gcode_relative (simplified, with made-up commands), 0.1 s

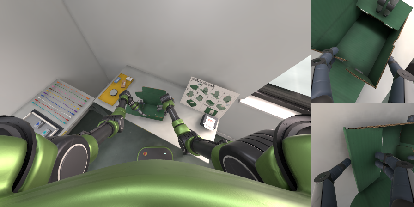R 496 -70 77, 9 34 -94, 22 91 35, 57, tips 0 -36 145, 12 38 146, -12 38 146. L 517 107 74, 9 -59 -80, -97 -24 6, 119, tips 0 68 146, 12 -64 148, -12 -72 146. Base. Head 0 62. Camera 94 0 992, 47 0 -88, 0 -100 0

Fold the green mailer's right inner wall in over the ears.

T1 G91 G1 X0.0 Y0.0 Z0.0 A0.0 B0.0 C0.0 S59.0
T1 M100 (thumb) 0.0 -1.8 0.0
T2 G91 G1 X0.0 Y0.0 Z0.0 A0.0 B0.0 C0.0 S101.6
